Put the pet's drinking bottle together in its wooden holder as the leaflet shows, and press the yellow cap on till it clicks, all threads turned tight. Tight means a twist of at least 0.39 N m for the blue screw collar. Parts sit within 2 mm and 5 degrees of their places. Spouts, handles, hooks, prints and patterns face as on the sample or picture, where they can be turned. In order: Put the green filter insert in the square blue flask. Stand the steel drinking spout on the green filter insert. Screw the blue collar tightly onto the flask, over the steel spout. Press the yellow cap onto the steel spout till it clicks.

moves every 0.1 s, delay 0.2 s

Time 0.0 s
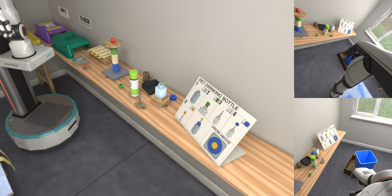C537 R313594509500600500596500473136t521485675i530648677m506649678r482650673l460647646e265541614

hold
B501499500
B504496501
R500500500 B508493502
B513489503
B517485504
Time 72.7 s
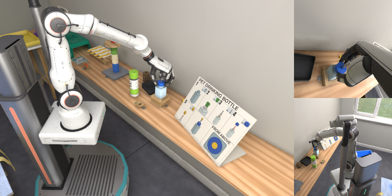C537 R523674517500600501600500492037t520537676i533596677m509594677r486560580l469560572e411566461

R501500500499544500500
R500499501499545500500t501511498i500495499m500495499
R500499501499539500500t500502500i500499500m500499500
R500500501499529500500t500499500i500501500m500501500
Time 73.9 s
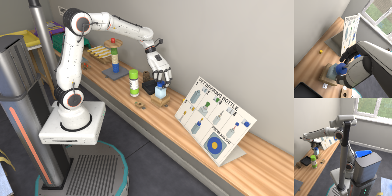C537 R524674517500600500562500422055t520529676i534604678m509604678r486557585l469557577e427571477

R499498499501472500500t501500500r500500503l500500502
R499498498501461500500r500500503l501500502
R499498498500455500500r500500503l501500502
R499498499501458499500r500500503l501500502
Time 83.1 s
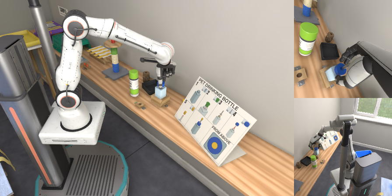C537 R524674517502600500500500600056t521528676i533605678m508606678r486557594l470555584e434571463

R499500499499452502500t500504500
R499500499499458502500t500504500i500496500m500496500
R500500499499468502500t500503500i500496500m500496500
R499500499499481502500t500503500i500496500m500496500
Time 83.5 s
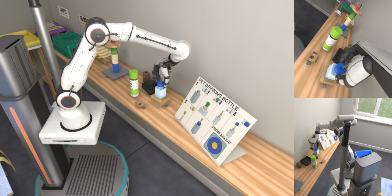C537 R524674517502600501436500577048t522532676i533601678m509601678r486557594l470555584e452581469

R499501499499495502500t500503500i500496500m500496500
R499501499499510501500t500503500i500502500m500496500
R499500498499523501500t500498500m500496500
R498500498499536500500t500498500i500502500m500496500
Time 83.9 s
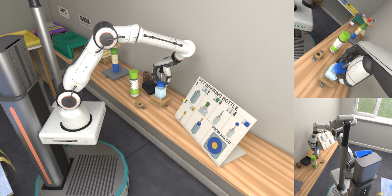C537 R524674517500600501428500569041t521535676i534598678m509596678r486557594l470555584e455583471

R498499499500545500500m500496500
R498498499501550499500t501506499i500498499m499498499
R499499498501550499500t502515497i499494499m499496498r500500496l500501497
R498498498500548498500t502521495i499492498m499494497l501500496
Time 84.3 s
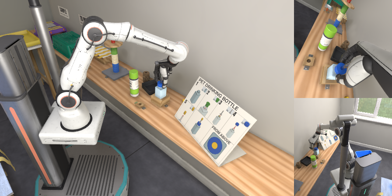C537 R524675517499600499490501600041t521534676i533599677m509593677r486557593l470555584e441574465

R498498499500545498500t501518496m500492497r500500496l501501496
R498498500501539498500i500494499m500491497r500500496l501501496
R498498499501534498500r499500496
R498499499500530498500r499501496l500501497
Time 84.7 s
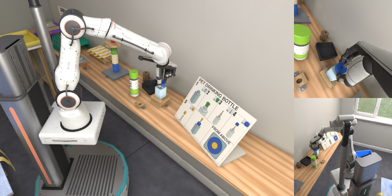C537 R524675517499600500551501586037t521537676i533596677m509594677r486557588l470557579e423568462

R498499500499527499500r500501496l500501497
R499499500499523499500
R499499500500520499500r500501496l500501497
R499499500500518499500
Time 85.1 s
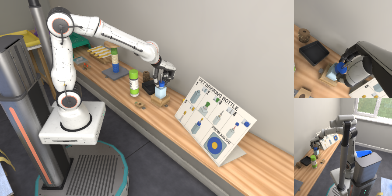C537 R524675517499600500577501564037t521537676i534596677m509594677r486558584l470558575e414567460

R499499500499517499500
R499499500499516500500r499502498l500501498
R499499500500516500500
R499499500500516500500
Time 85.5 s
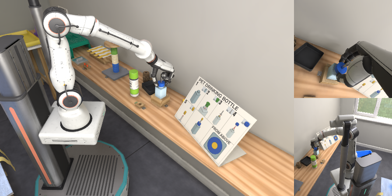C537 R524675517499600500591501542037t521537676i534596677m509594677r486559581l469559573e411566460

R499499500499517499500
R499499500499520500500
R499499500499522500500
R500499500499527500500
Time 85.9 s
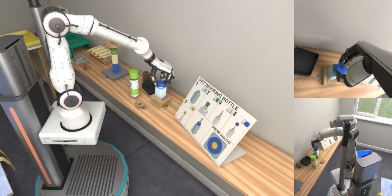C537 R523675517499600500598501518037t521537676i534596677m509594677r486560580l469559572e410566460

R500499500499532499500
R500499500499537499500
R500499500500544500500
R500499501500545500500t501510498i499496499m500494498
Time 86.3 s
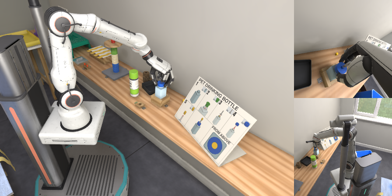C537 R523675517500600500596500472037t521537676i534596677m509594677r486560580l469559572e415567465

R500498501499539500500t500502500i500499500m500499500
R500499500499529501500t500499500i500501500m500501500
R500499500499515501500t500499500i500502500m500502500
Rt501499500i500502500m500502500
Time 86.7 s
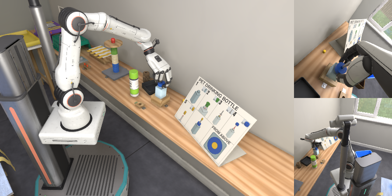C537 R524675517500600500564500423041t520535676i534597677m509596678r486560580l469559572e426570475

Rt501498500i500503500m500502500
Rt501494500i500506500m500508500r500499502l501498503
Rt501494500r500499505l500498505
Rr501496507l501497508
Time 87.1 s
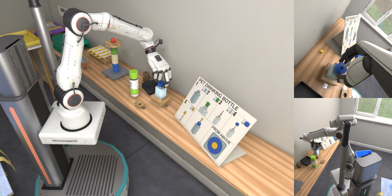C537 R524675517500600500563500422050t521531676i534602677m509602678r486559581l469558574e427571477

R499499499500496500500r500498508l501498507
R499499499500485500500r500500506l501500504
R499499498501472500500r500501505l501500502
R499498498501460500500r500500503l501500503
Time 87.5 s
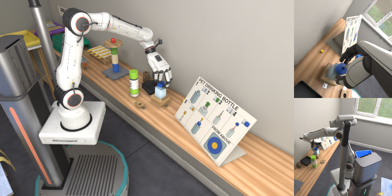C537 R524675517500600499570500429055t521528676i534604677m509605678r486557589l469556581e425570475

R499498499501455499500r500500503l500500502
R499498499501458499500r500500502l500500502
R499499499501463499500
R499498499501469499500
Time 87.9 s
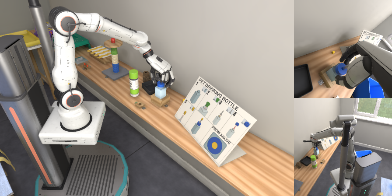C537 R523675517499600499598501482055t521528676i534604677m509605678r486557593l469556584e414567464

R499498499501474499500
R500498499501478500500
R500498498501481500500
R500498499501482500500
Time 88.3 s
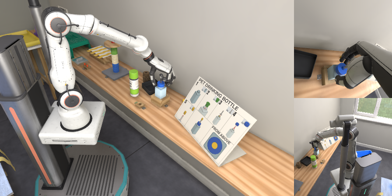C537 R523675517499600499597501522055t521528676i534604677m509605678r486557594l470556584e410566460

R500499499501483500500
R500499499501484500500
R500499499501485500500
R500499500501484500500
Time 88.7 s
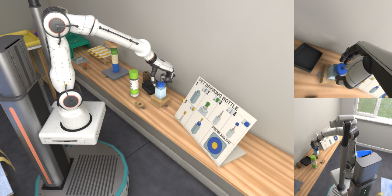C537 R523675517500600499588501547055t521528676i534604677m509605678r486557594l470556584e411566460

R500499500501482500500
R500499499501480500500
R499499499501478500500
R500499499502474500500
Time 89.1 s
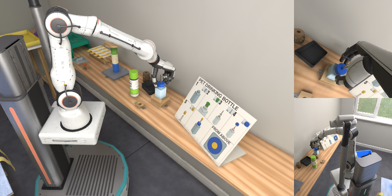C537 R524675517500600499573501568055t521528676i534604677m509605678r486557594l470556584e414567460

R500499499501471501500
R500499500501467501500
R500499500501462501500
R500500499500456501500
